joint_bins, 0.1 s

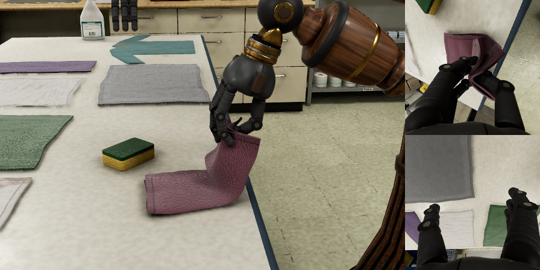R joints 53 0 61 0 -114 -90, 698 -237 235, 0 0 -100, 0 100 0, 126, tips 0 -75 145, 23 74 147, 0 74 147, -23 74 147. L joints -1 10 119 8 -94 8, 501 280 108, 39 2 -92, -92 -6 -39, 3, tips 0 13 144, 23 2 145, 0 -8 149, -23 6 143. Torso joints 916. Camera 606 1095 433, -7 -93 -37, -100 8 -1

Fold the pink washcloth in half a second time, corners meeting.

128 128 129 128 128 128 255 128 128 128 128 128 128 128 128 128 128 128 128 141 126 114 127 118 126 0 128 128 128 128 128 128 128 128 128 128 128 128 128
